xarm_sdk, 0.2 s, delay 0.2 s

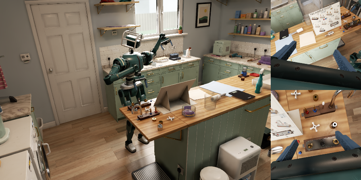R 463 -261 1106, 44 -10 -89, -22 -97 0, 110. L 204 431 1379, 73 -37 -57, -63 -69 -36, 110. Base. Camera 1794 -1426 1811, -72 58 -38, 65 76 -6
right.set_servo_cartesian([463.4, -261.4, 1105.9, 179.7, -26.7, -12.7])
right.set_gripper_position(850)
left.set_servo_cartesian([204.4, 431.4, 1378.8, -147.9, -47.6, -67.5])
left.set_gripper_position(850)
base.move(0.0, 0.0, 0.0)

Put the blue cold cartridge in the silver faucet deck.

right.set_servo_cartesian([519.1, -277.7, 1101.5, 179.6, -28.1, -12.7])
right.set_gripper_position(466)
left.set_servo_cartesian([204.4, 431.5, 1378.6, -147.8, -47.6, -67.5])
base.move(0.1, 0.0, 0.0)
